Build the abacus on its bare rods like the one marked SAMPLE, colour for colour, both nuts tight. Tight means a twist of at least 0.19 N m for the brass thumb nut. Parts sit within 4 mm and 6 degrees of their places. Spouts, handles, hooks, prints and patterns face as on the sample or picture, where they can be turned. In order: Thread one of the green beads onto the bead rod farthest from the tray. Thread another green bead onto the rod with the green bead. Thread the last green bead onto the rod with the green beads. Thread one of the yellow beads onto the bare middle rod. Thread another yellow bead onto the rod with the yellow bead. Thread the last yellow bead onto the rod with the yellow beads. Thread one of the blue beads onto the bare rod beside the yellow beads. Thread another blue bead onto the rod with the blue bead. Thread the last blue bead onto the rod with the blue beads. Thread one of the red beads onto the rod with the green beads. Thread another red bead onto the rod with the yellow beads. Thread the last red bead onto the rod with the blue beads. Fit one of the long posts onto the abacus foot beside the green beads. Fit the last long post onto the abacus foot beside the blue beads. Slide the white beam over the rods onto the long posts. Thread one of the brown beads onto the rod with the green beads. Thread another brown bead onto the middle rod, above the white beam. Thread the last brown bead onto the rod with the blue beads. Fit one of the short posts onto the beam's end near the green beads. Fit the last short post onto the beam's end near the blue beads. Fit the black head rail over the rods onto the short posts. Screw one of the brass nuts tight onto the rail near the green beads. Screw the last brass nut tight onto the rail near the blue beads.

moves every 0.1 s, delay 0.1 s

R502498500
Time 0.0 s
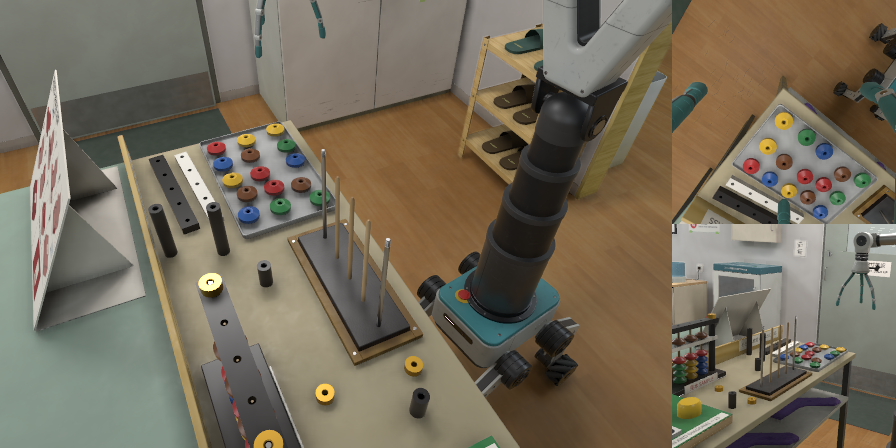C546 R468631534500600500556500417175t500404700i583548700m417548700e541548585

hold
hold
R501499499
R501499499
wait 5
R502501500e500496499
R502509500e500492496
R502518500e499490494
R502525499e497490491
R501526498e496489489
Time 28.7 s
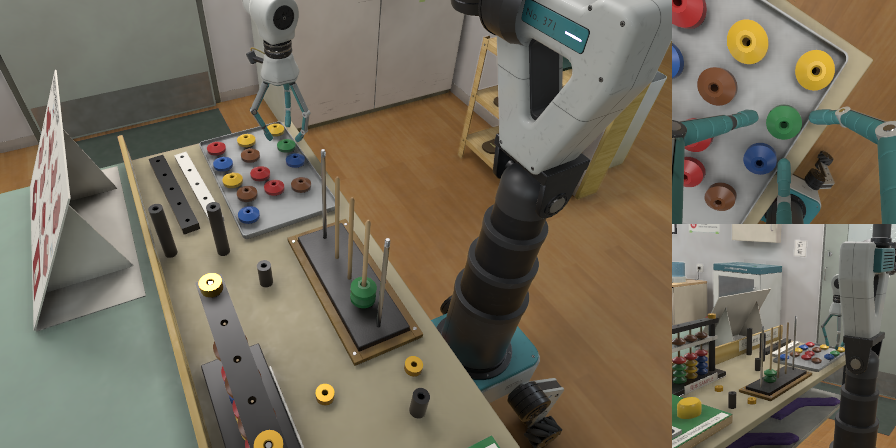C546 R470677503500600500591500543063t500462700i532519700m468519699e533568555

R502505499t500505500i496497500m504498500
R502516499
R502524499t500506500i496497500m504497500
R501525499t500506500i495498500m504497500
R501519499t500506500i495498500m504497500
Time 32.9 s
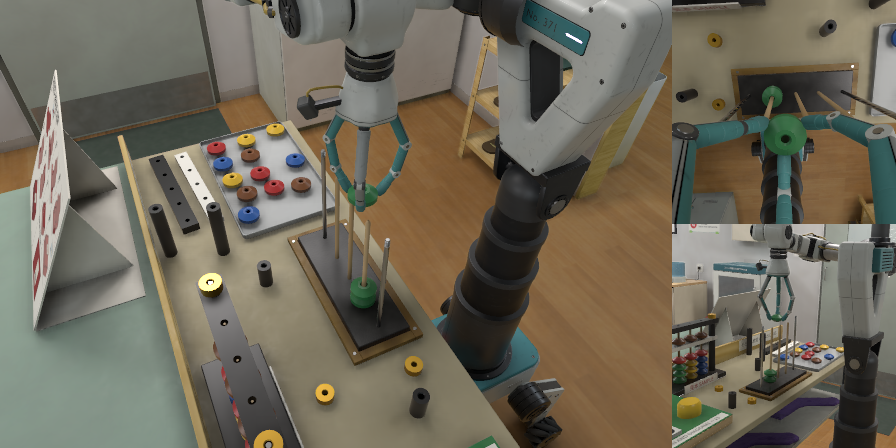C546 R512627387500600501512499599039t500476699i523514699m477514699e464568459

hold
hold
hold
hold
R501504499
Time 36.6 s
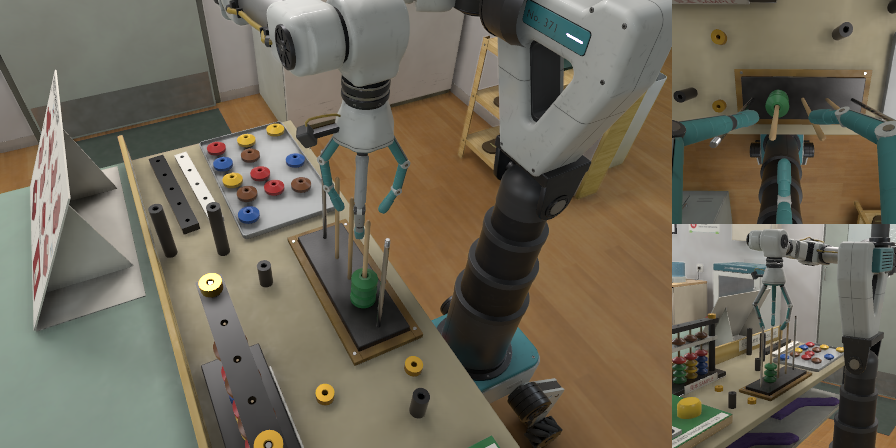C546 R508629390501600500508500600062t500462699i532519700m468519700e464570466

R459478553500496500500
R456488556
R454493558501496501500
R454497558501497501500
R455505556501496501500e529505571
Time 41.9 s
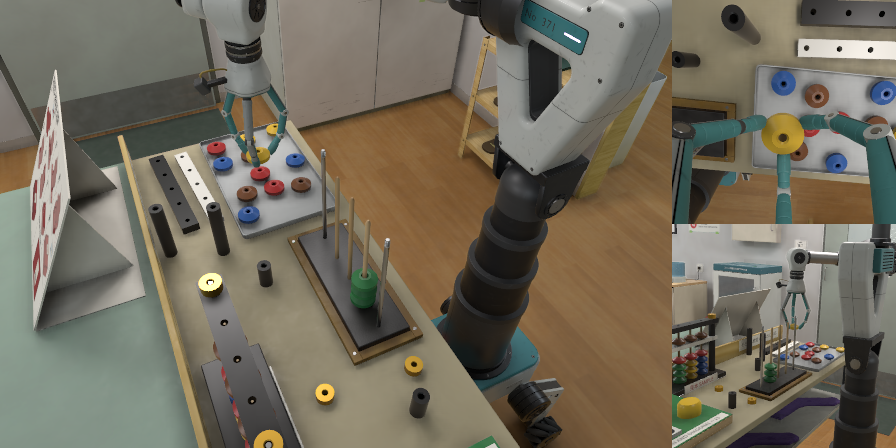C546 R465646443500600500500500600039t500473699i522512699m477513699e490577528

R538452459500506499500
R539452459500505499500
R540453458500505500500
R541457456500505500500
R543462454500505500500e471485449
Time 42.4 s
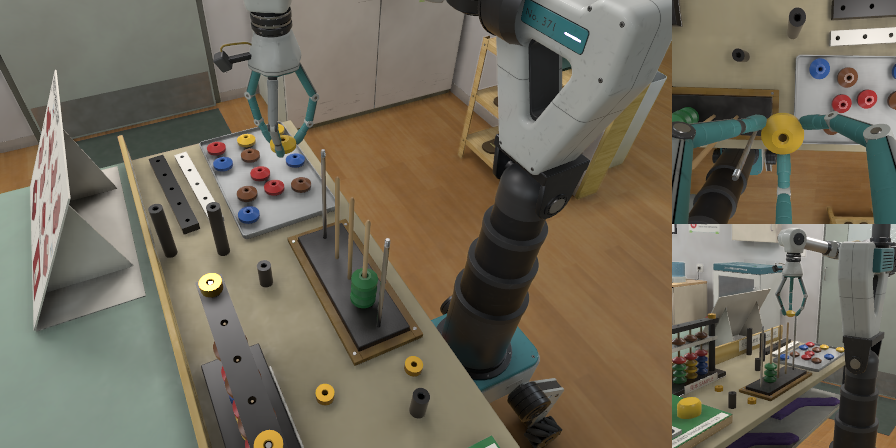C546 R480628427500600500508500600039t500473699i522512699m477513699e478572513

R545473451500505499500e472487445
R547487449500506499500e474490441
R548500448500506499500e477495436
R549510448500506500500e480499433
R544515454500505500500e485503439
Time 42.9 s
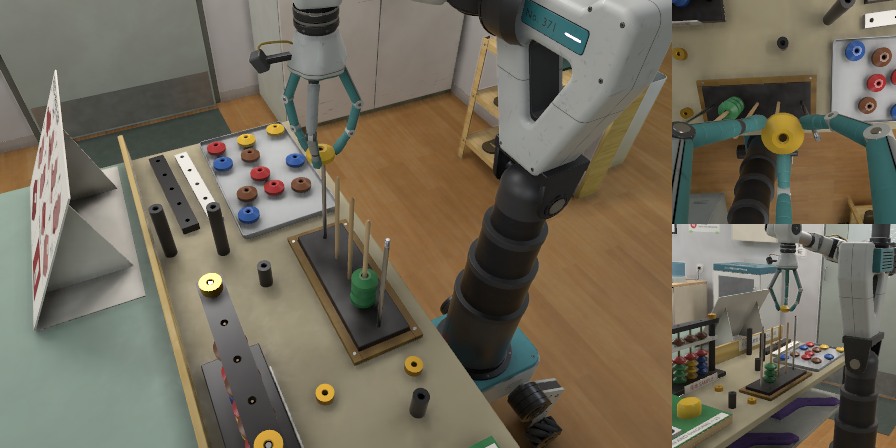C546 R498623407500600500515500599039t500473699i522512699m477513699e467568487

R535518464e490507455
R523516477e496507471
R513510488
R506504495
hold
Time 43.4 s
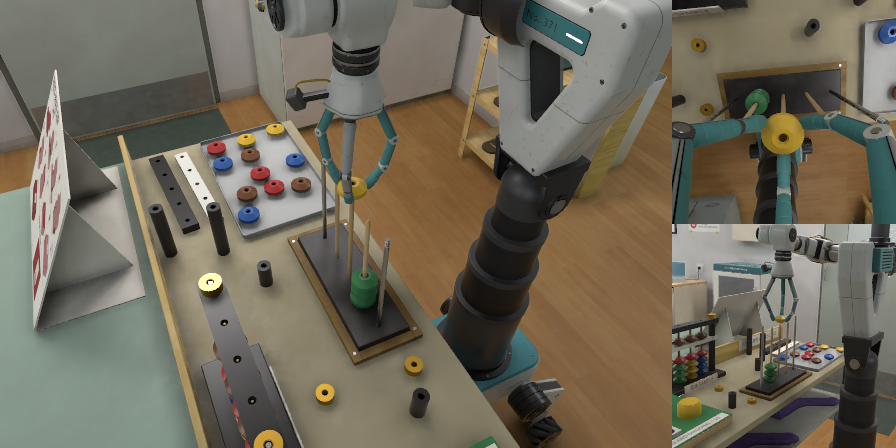C546 R507628397500600500518500598039t500473699i522512699m477513699e465569473

hold
Rm519491494
R501500500
R501504500
R501510501
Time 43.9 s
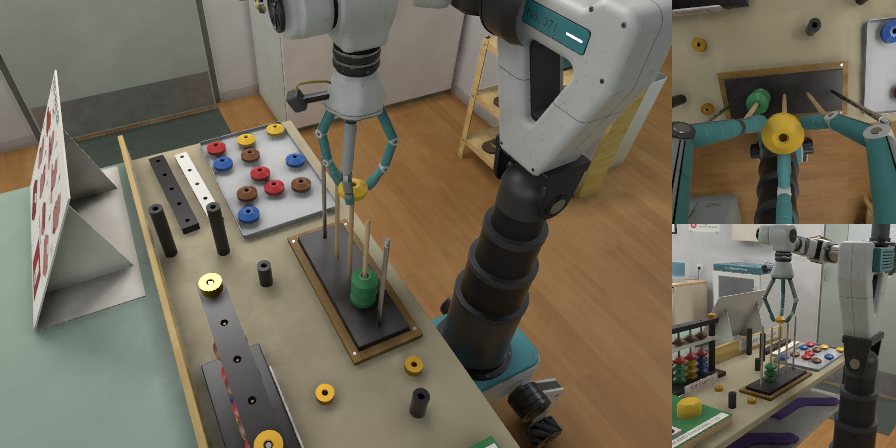C546 R507629397500600500518500598039t500473699i522512699m478513699e465570473

R501513501
R501515501
R501520500500501500500
R501528499
R502540499
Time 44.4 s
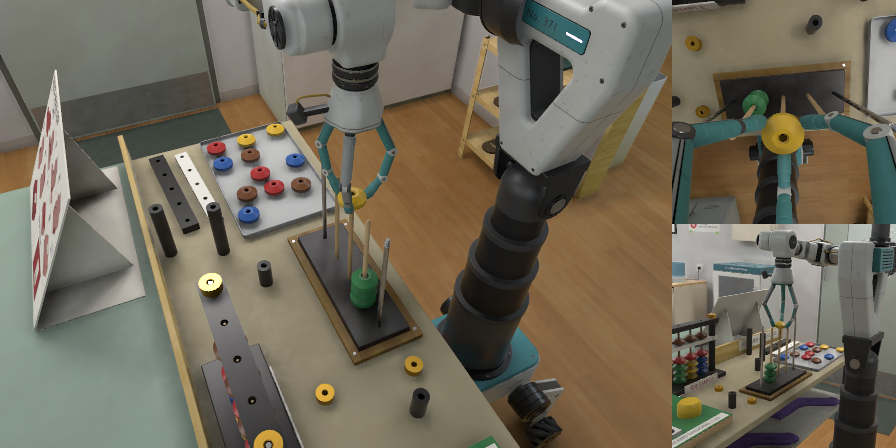C546 R507636398501600500518500598039t500473699i522512699m478513699e465574474

R501551499
R502558499
R501561500
R502557500
R502551500e504524507
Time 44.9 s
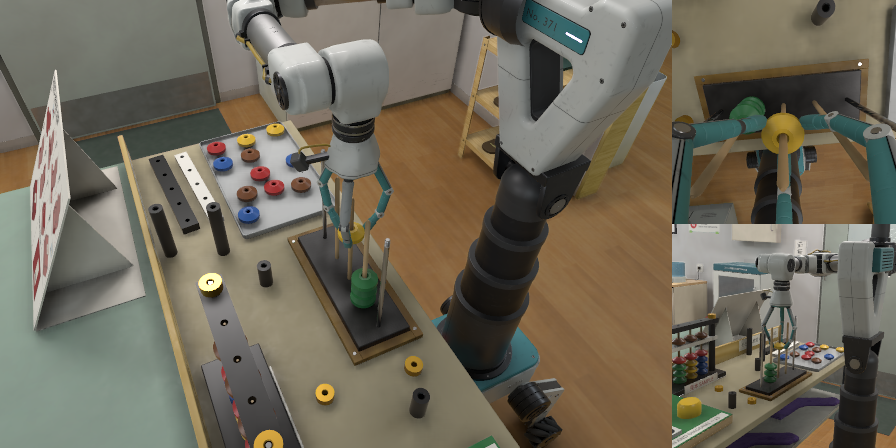C546 R507658398501600500519499598039t500473699i522512699m478513699e466586476

R502539500
R502528499
R501516499
hold
hold
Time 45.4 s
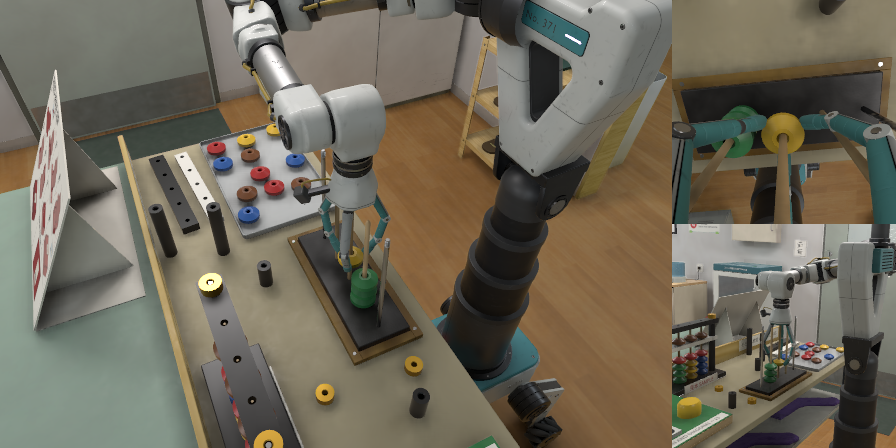C546 R507670398500600500519500598039t500473699i522512699m478513699e467592476

hold
Rm518490494
hold
R502498500t500506499i491495498m509495498
R502496500t500501500i500500501m501500500
R501495500t500499500i501500500m499501500
R501495499t500498500i501501500m499501500
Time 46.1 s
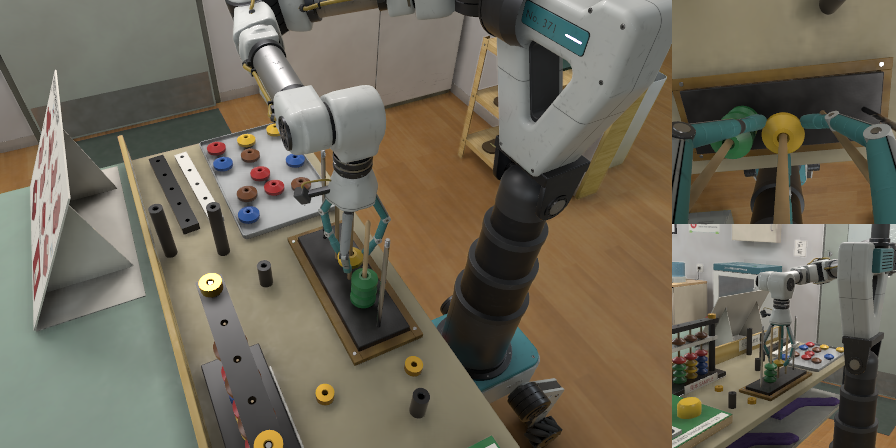C546 R507669398500600500519500598043t500472699i524513700m476514700e467591476

R501488499t500498500i501501499m498501500
R501475499t500498500i502501500m498501500
R501458499t500492500i508505500m492504500
R502442500i508505500
R501431500
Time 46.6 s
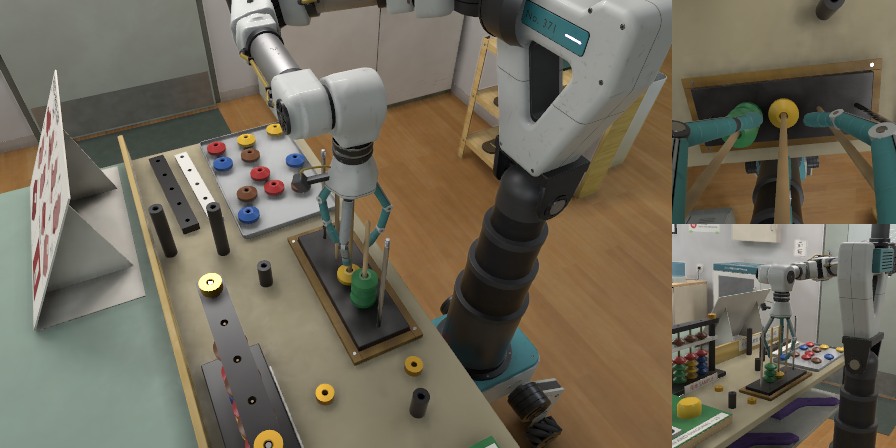C546 R507659398500600500519500598059t500464699i531518700m469518700e466586476

R501426501
R499425505e498458507
R496427512
R488437525
R479454540501501500500
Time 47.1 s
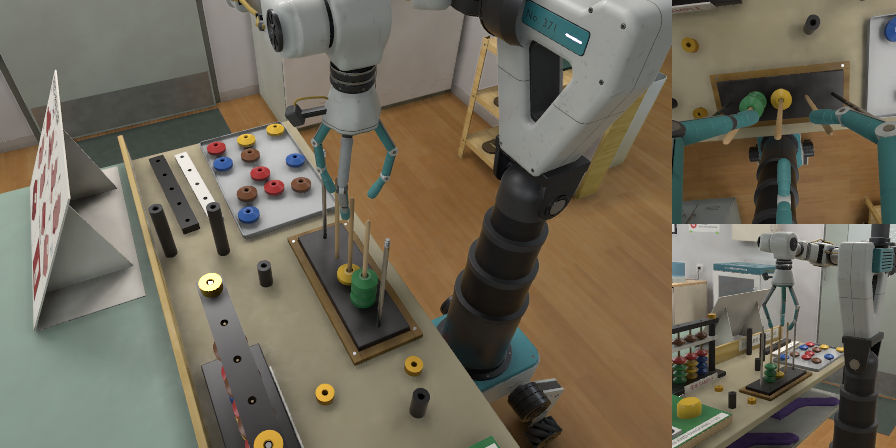C546 R505630401500600500519500598062t500462699i533519700m468519700e466571478

R471473553
R467487562500502500500
R466499565500502500500
R466509565
R467519563501502500500
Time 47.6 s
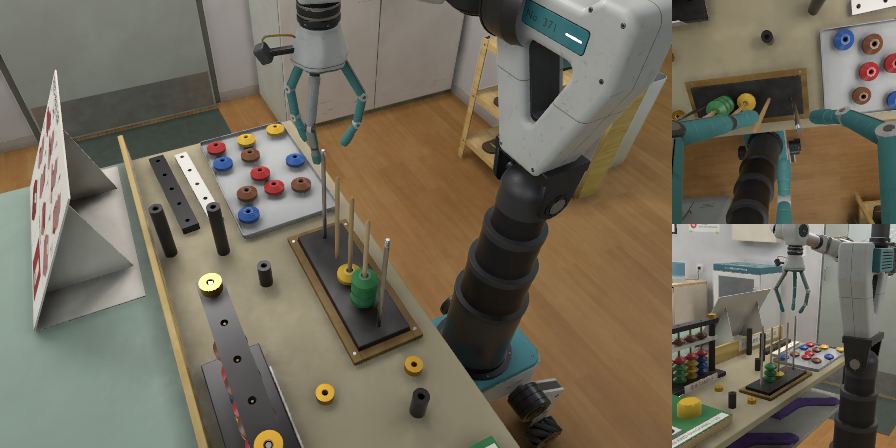C546 R492625424501600499521501598062t500462699i533519700m468519700e476570509

R468525561
R468528560501502501500
R468530560501502501500
R468531560
R468532560501502501500
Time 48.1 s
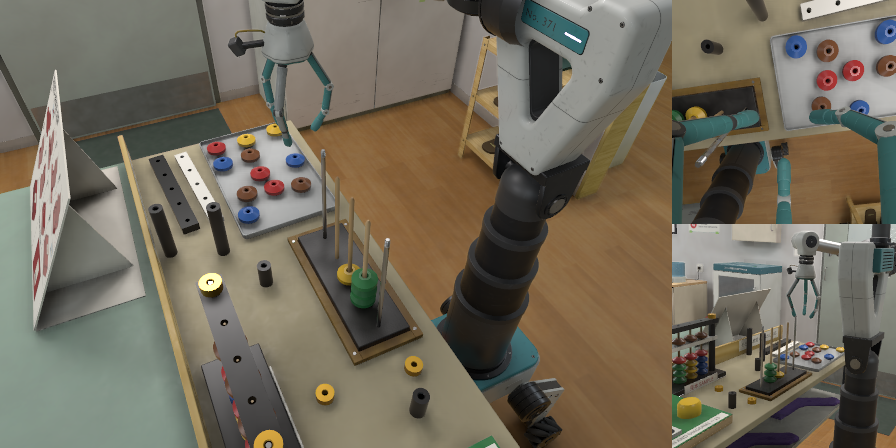C546 R479636448501600500523500597062t500462699i533519700m468519700e496574534

R469532560
R468531559500502501500
R468531559500502501500
R468531560
R468532560500502501500
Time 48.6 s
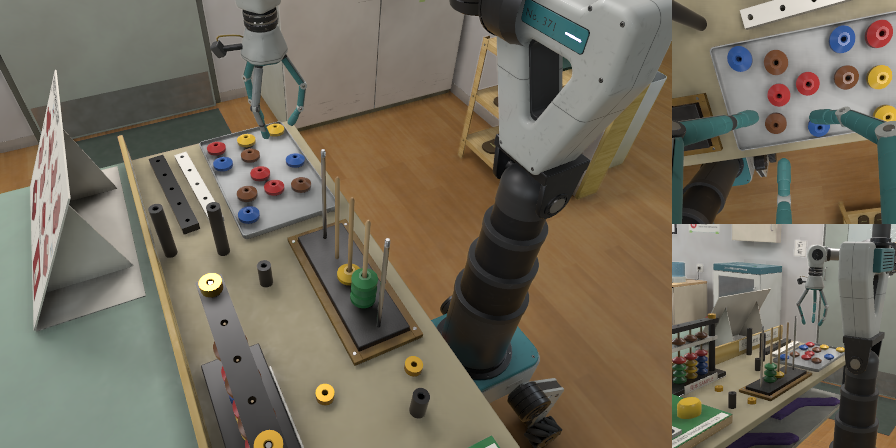C546 R466649472501600500526500597062t500462699i533519700m468519700e513572546

R468532560
R469532560501502501500
R469532559501502501500
R470534556501502501500
R472537553500502501500
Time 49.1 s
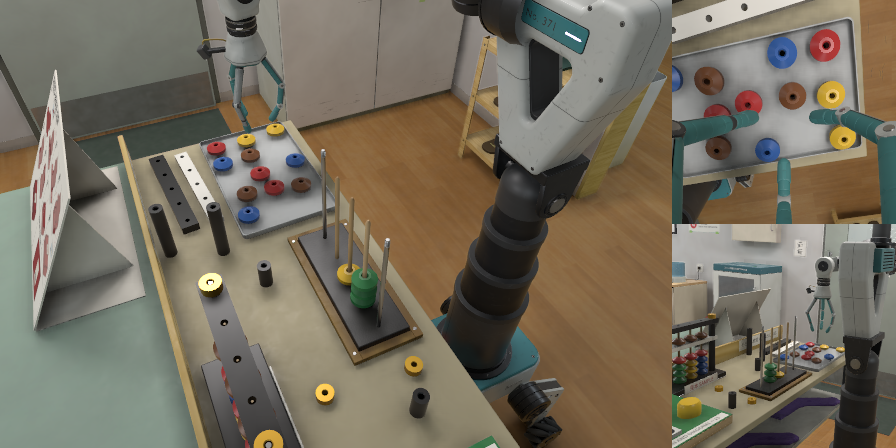C546 R452662495501600500528500596062t500462699i533519700m468519700e520570550

R477538544
R483537532
R491529519
R496517509
R499507503
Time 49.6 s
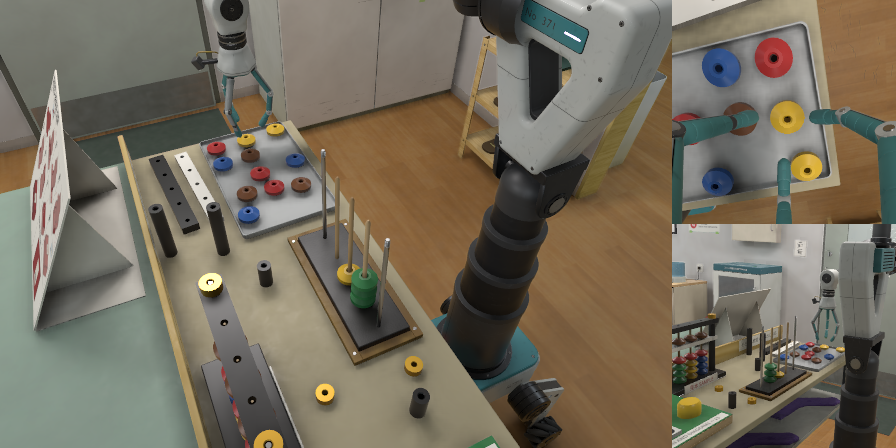C546 R445676508500600499529500596062t500462699i533519700m468519700e519572549

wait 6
R501498499
hold
hold
R501510498t500504501i495497500m505497500
R500521498
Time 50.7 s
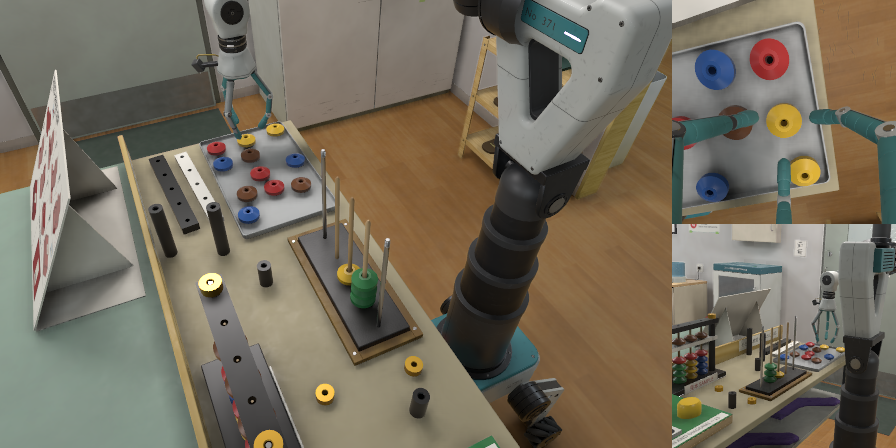C546 R445676508500600500529500596062t500463699i532519700m468518700e518572549

R500528498501500499500t500505500i495497500m505497500
R501525499t500506500i495497500m505497500
R501516499t500506500i495497500m505497500
Rt500506500i495497500m505497500
Rt500506500i495497500m505497500
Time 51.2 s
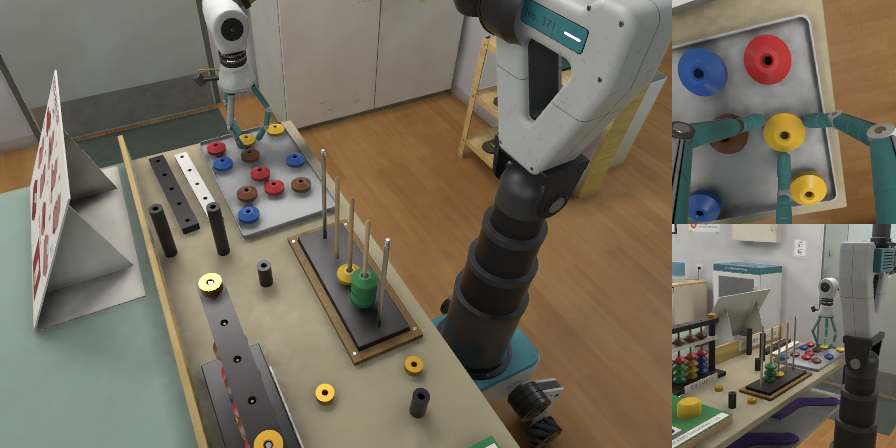C546 R445686508501600500529499596043t500472700i524514700m476514700e515574547

Rt500505498i493496498m507496498
Rt500510497i487492496m513492496
Rt500514495i481489493m519489493
Rt500514496
hold
Ri483490494
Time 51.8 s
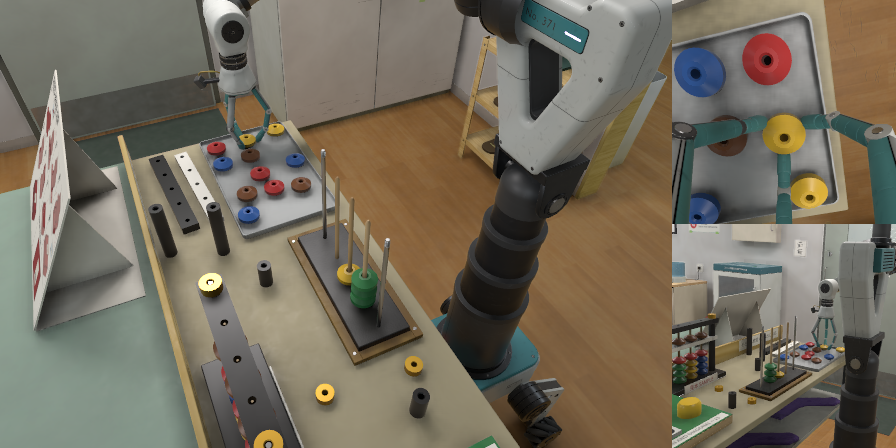C546 R445686508501600501529499596040t500474699i523513699m478513699e515574547

R502497499
R503486497499500501500
R506473493
R512459482
R519451470
R524450458500499500500
R528452451
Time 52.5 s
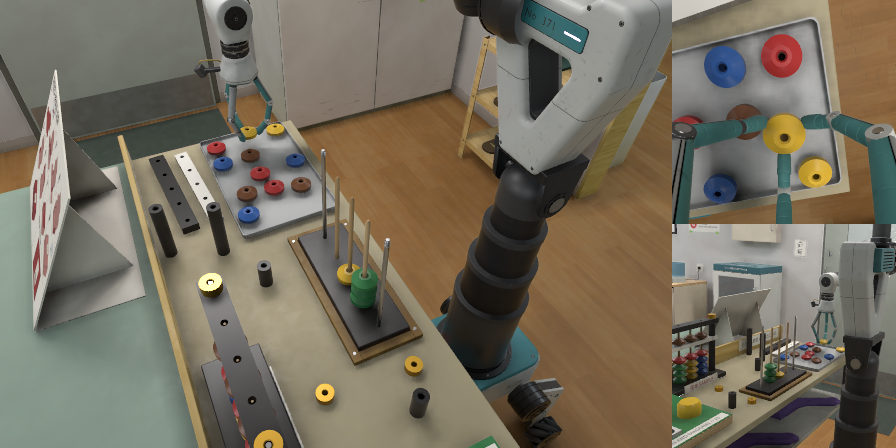C546 R448674502500600499529501596040t500474699i523513699m478513699e519571550

R530456448500498500500
R531458447
R532459446500498500500
R532460445
R532460445500498499500
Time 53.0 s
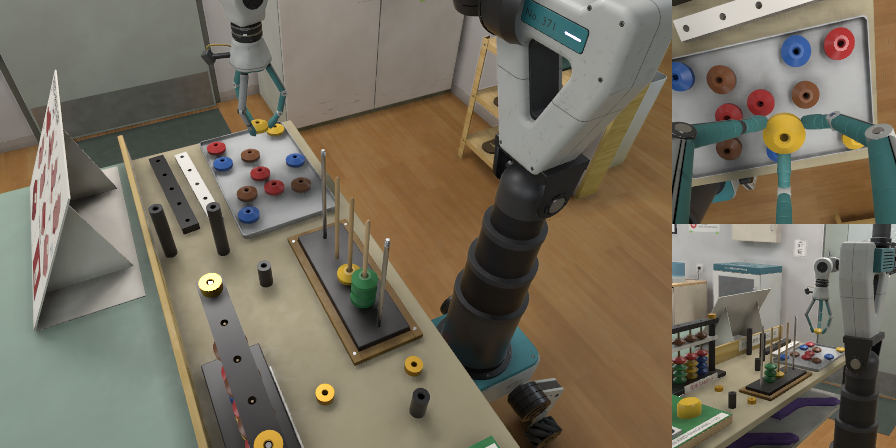C546 R460657482499600500527501596040t500474699i523513699m478513699e517571548

R532460445
R532460445500498499500
R532460445
R532460445500498500500e462506473
R531460445e459503469
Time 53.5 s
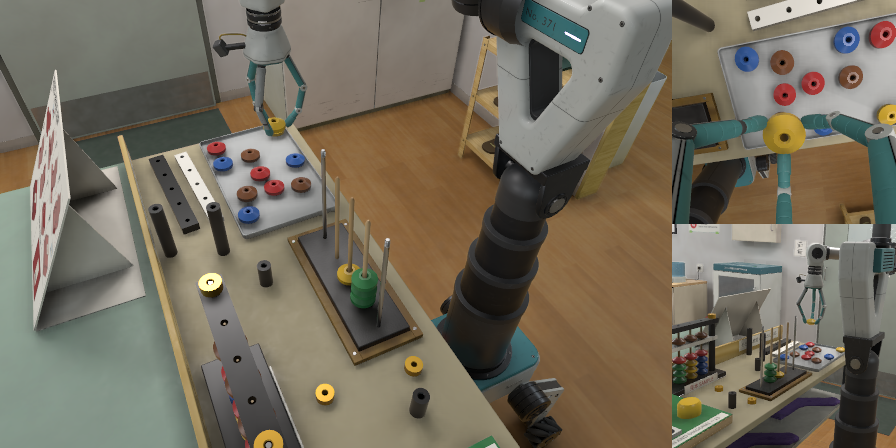C546 R472642460499600500525501597040t500474699i523513699m478513699e504575540

R532461445
R532462445500498499500
R533464444
R534467443500498499500
R535473441e455494436
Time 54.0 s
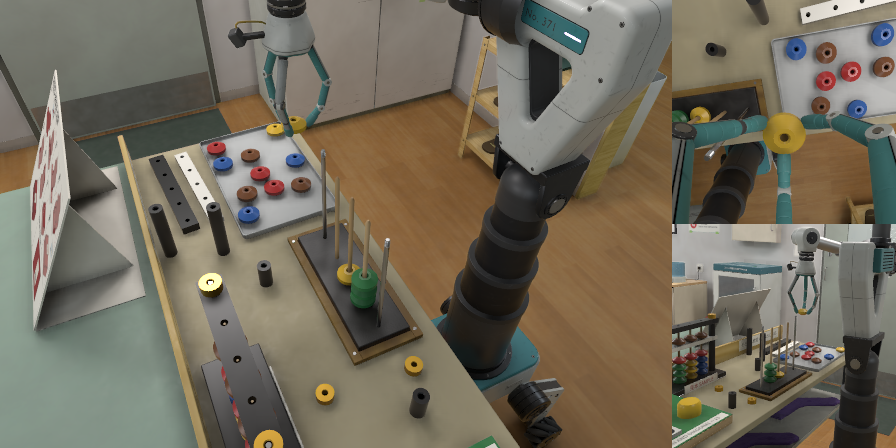C546 R484627438500600500523501597040t500474699i523513699m478513699e484575521

R536480439500498500500e459485433
R537490437e464482431
R537499436500498500500
R536507437
R534513440
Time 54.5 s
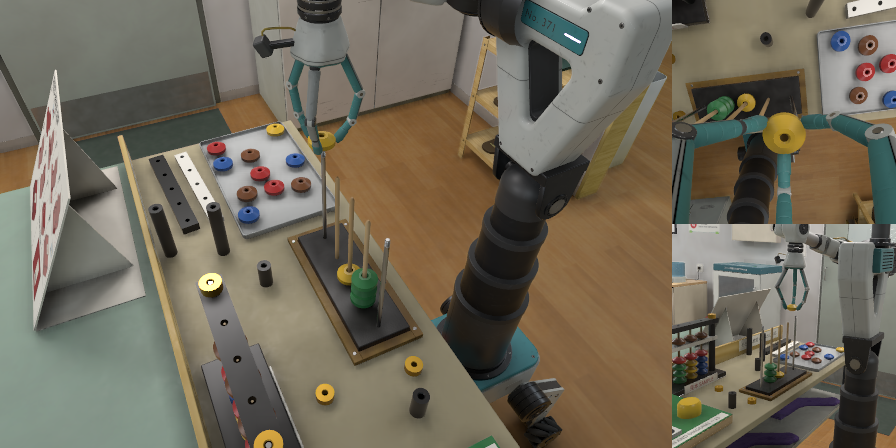C546 R498622414500600500520500598040t500474699i523513699m478513699e468570490

R529517451499499500500
R522519465
R513514480499499500500
hold
R503502497
